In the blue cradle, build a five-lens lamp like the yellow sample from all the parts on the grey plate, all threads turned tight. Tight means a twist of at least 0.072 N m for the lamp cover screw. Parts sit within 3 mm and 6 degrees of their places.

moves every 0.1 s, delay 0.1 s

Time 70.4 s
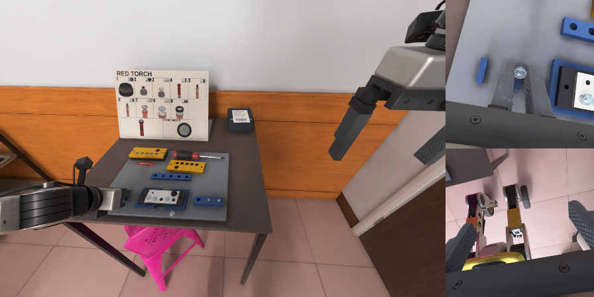C541 R554538289500600500600500494110e616502257 L422606320503579562600500495014e370534244

L500501499473500501500
L501501498472500501500e509500534
L501501497472500502500
L500500498473500502500
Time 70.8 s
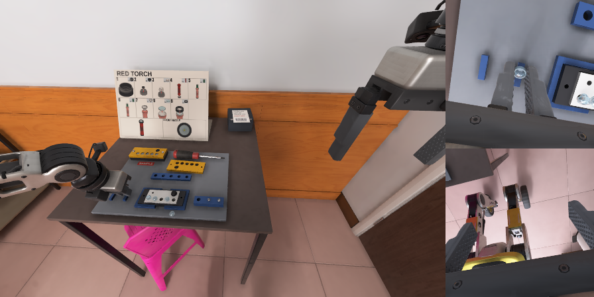C541 R554538289500600500600500494110e616502257 L422607320501596527600500495014e372535256

L501500497475500501500
L501500498480500500500
L501500499485500501500
L500502499492500501500
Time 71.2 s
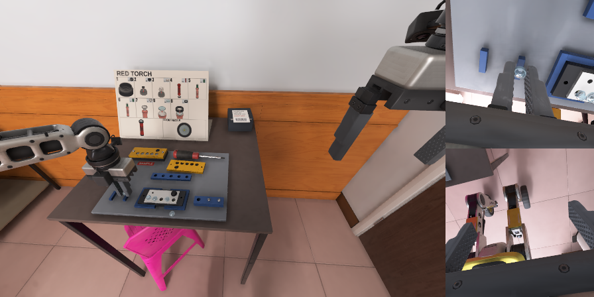C541 R554538289500600500600500494110e616502257 L422607319500599490600500495014e378536269

L500503500497500500500
hold
L500501500500500500510
L500501500500500500507
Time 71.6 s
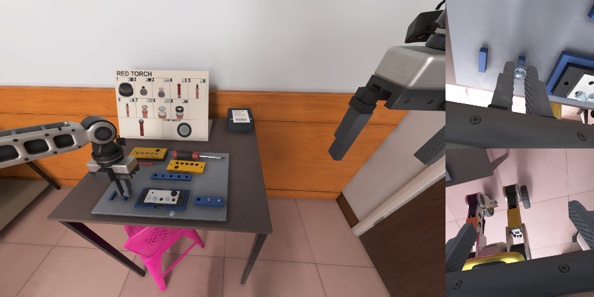C541 R554538289500600500600500494110e616502257 L422607319499598482600500494014e380536273

hold
hold
L500500500501500500500
L500499500504500500500
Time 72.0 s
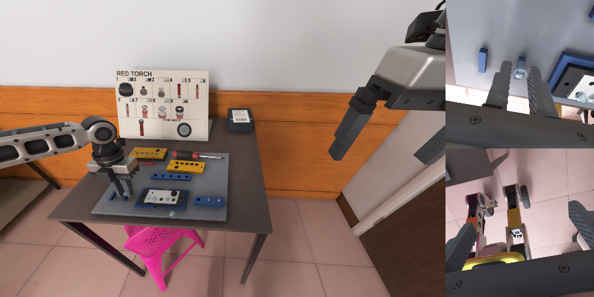C541 R554538289500600500600500494110e616502257 L422608319499598482600500494021e380537273

L500498500507500500500
L500498500510500500500
L500498501512500499500
L500498501508500499500
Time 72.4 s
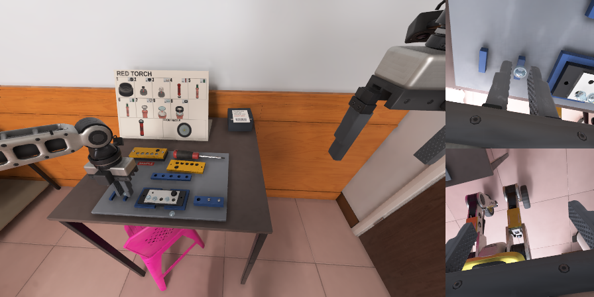C541 R554538289500600500600500494110e616502257 L422607319499600492600500494021e378536269

L500499500504500500500
L500500500
hold
hold
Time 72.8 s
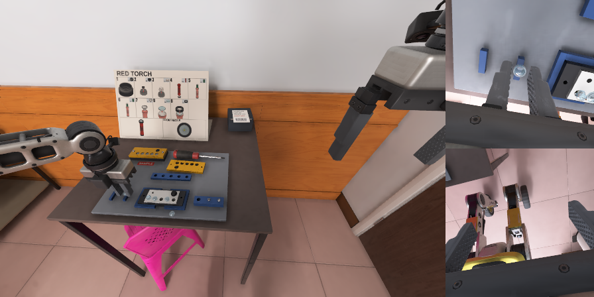C541 R554538289500600500600500494110e616502257 L422607319500600500600500494021e376536266

hold
L500500501500500500488
hold
hold
hold
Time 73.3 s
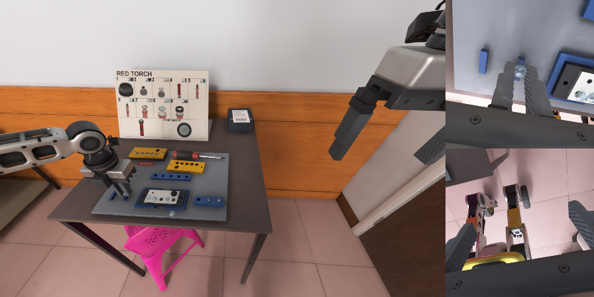C541 R554538289500600500600500494110e616502257 L422607319500600500600500494014e376536266

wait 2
L500495500
L500488500
L500483500
L501481500500501500500
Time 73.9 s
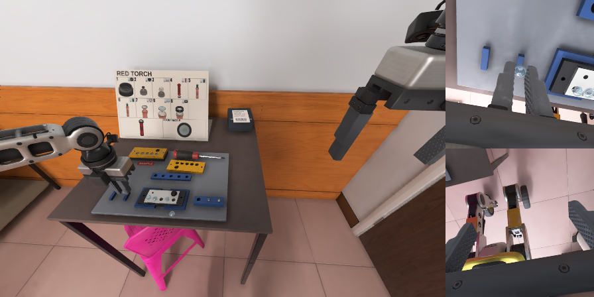C541 R554538289500600500600500494110e616502257 L422604319500600500600500494014e376535265

L504487499499506500500
L509494498499514500500
L518498497500528500500e504497509
L526500496500540500500e507497514
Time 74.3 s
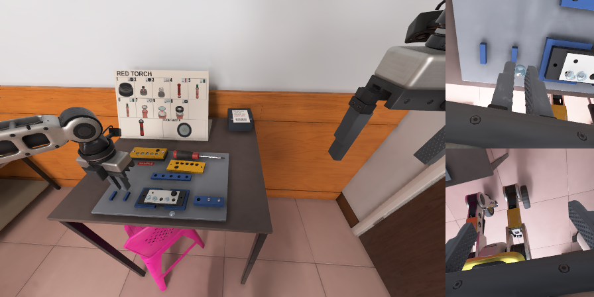C541 R554538289500600500600500494110e616502257 L425598318500600500598500478014e376534266

L532500494500548500500e510499518
L534500493500552500500
L535500494500554499500
L534501494500552499500
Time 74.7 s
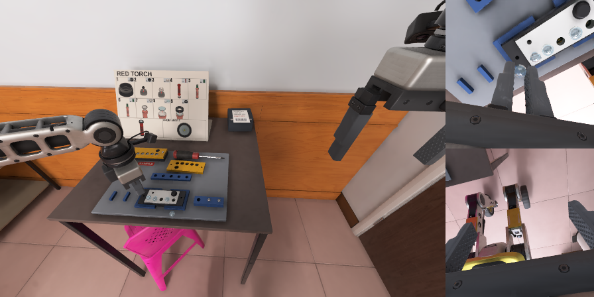C541 R554538289500600500600500494110e616502257 L438598316499600500565500424014e381534273

L528502495500544500500
L522505496500534500500e512500515
L513509497500521500500
L506512499500509500500
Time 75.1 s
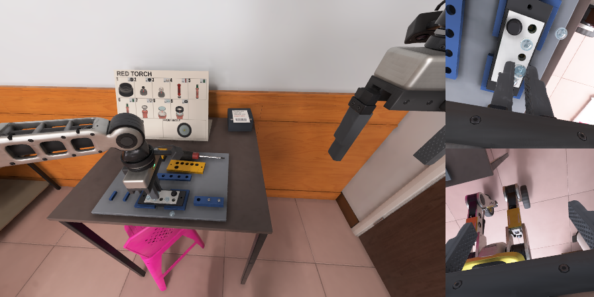C541 R554538289500600500600500494110e616502257 L451600314500600500499500400014e387534281

L502510500500503500500
L500505500
L500502500
hold
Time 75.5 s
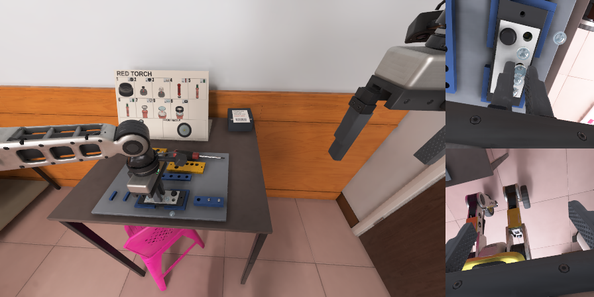C541 R554538289500600500600500494110e616502257 L452603314500600500494500400014e388536283

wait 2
L499500500
L499502500
L500504500
L500505500
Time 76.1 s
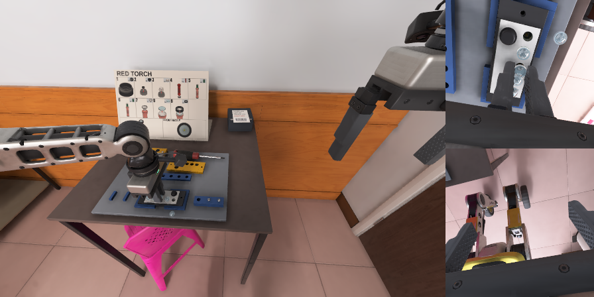C541 R554538289500600500600500494110e616502257 L452604314500600500494500400014e388536283

L500505500
L500503500500500500510
L500501500500500500507
hold
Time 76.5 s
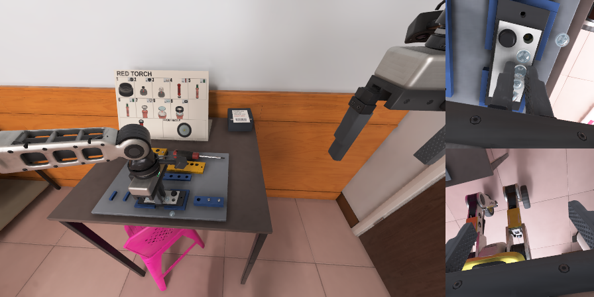C541 R554538289500600500600500494110e616502257 L452606314500600500494500400014e388537283

hold
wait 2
L500495500
L500489500500499499500
L498486500500494497500
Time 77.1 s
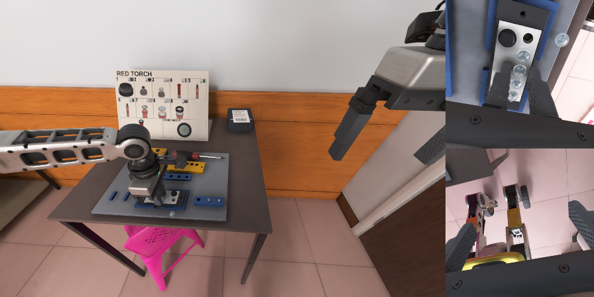C541 R554538289500600500600500494110e616502257 L452605314500600500494500400021e388536283

L496487500500487495500
L494492501501474491500
L491498502503462487500
L488500501506455485500
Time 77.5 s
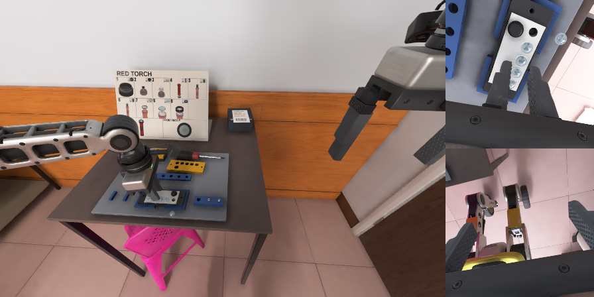C541 R554538289500600500600500494110e616502257 L450600314508600502517501401021e384535277

L487500501509452484500
L488499501511455487500
L490500501510462490500
L494503501508474494500
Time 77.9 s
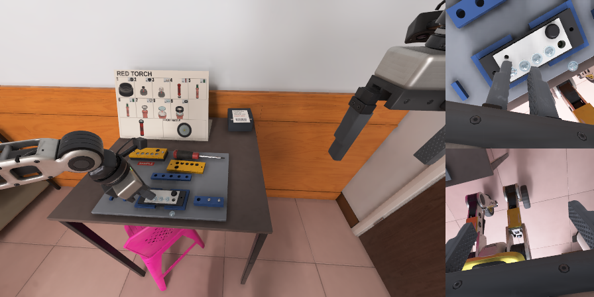C541 R554538289500600500600500494110e616502257 L445600314521594526576501435021e374536261

L496505500504486497500
L498505500501494499500
L499503500
L500502500
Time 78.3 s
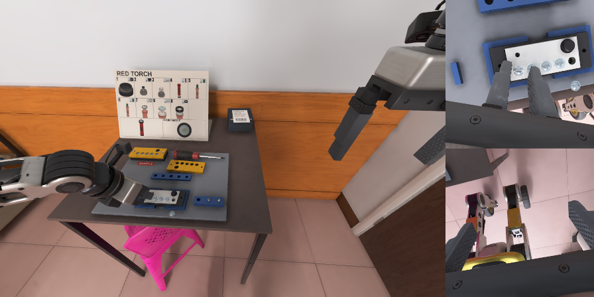C541 R554538289500600500600500494110e616502257 L443601315518591538590500457021e373537256

L500501500500500500500
hold
hold
L500501500
L500502500
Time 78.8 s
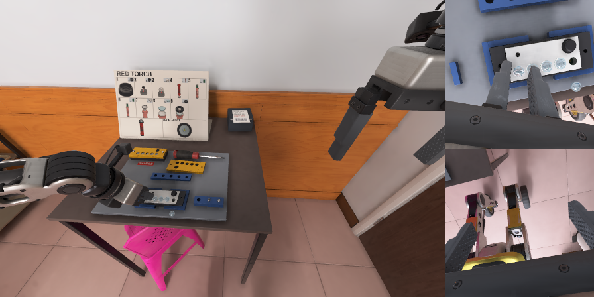C541 R554538289500600500600500494110e616502257 L443602315518591538591500457021e373537257

L500504500
L500506500
L500505500
L500503500
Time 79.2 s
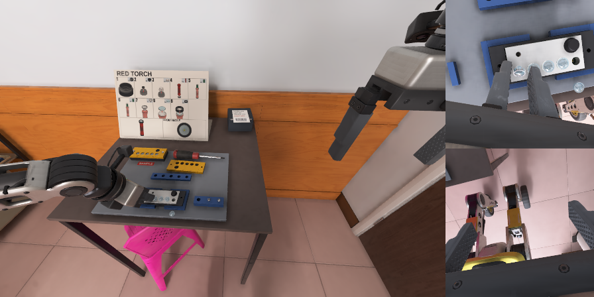C541 R554538289500600500600500494110e616502257 L443604315518591538591500457021e373537257

L500502500
hold
hold
hold
L501500500500500500497
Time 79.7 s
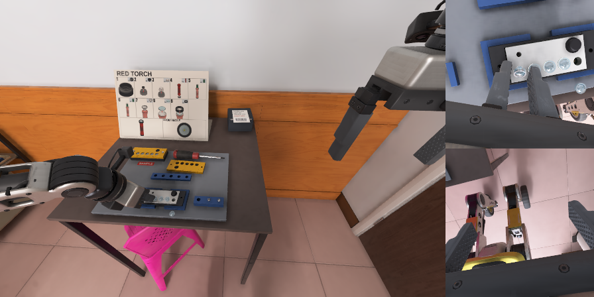C541 R554538289500600500600500494110e616502257 L443604315518591538591500457021e373537257

hold
L500500500500500500497
hold
L500500500500500500497
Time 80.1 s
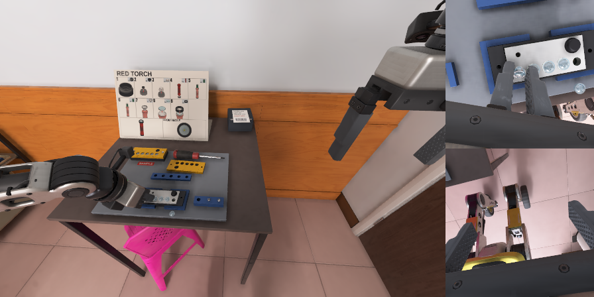C541 R554538289500600500600500494110e616502257 L443604315518591538590500457015e373538257

hold
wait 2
L500499500
L500498500
L500496500
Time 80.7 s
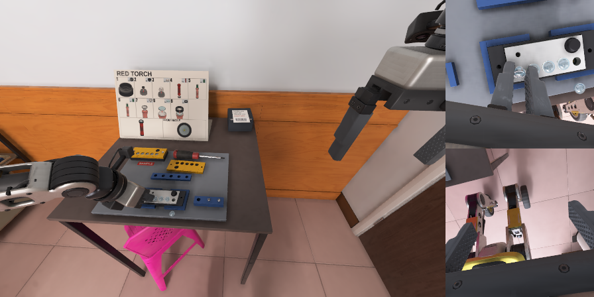C541 R554538289500600500600500494110e616502257 L443604315518591538590500457014e373538257

L499494500
L499491500499501501500
L498490500498504501500e501494501
L496493501494510503500e501494504
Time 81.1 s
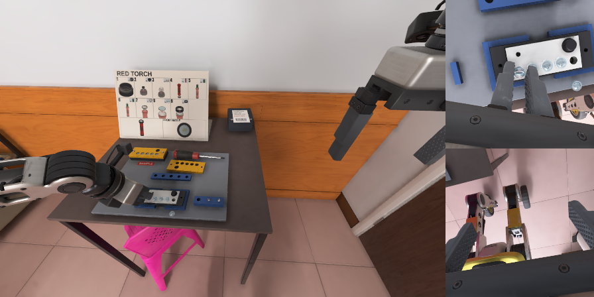C541 R554538289500600500600500494110e616502257 L443601315518591537590500456014e373537257

L493497501490516506500e503497509
L491500500487522510500e506497517
L489501500485527513500
L488500500485529515500
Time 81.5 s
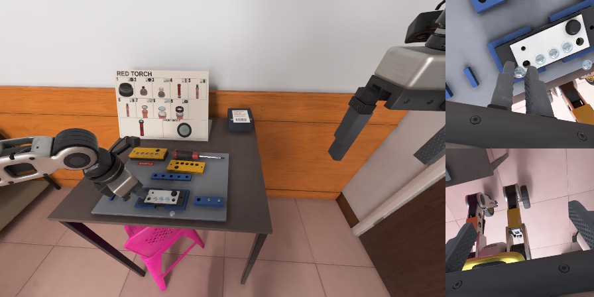C541 R554538289500600500600500494110e616502257 L439600315514598517574501433014e374535261

L488500501487529517500
L487501501489529519500
L487501500491530520500
L487500500494529520500
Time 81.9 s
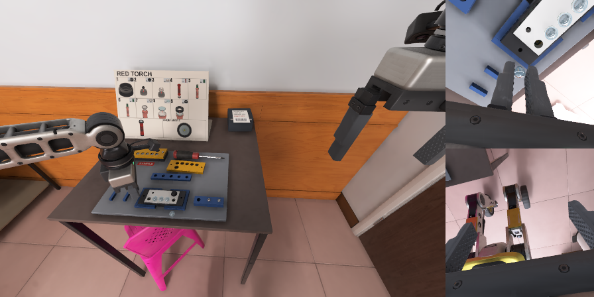C541 R554538289500600500600500494110e616502257 L433600315490599496538500407014e381535273

L488500500496527520500e514496519
L490501500498523517500e511497514
L492501501500517512500e507498508
L495506500500509507500
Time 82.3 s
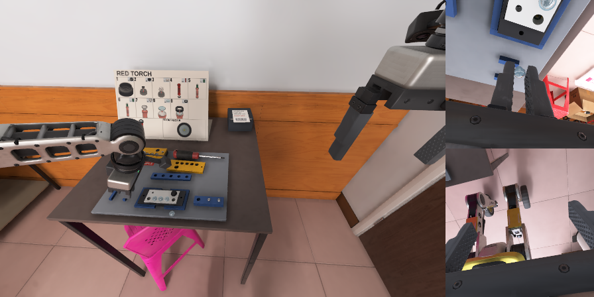C541 R554538289500600500600500494110e616502257 L429600315462593500500500400014e387533282

L499511500500503503500
L500515500
L500515500
L500511500
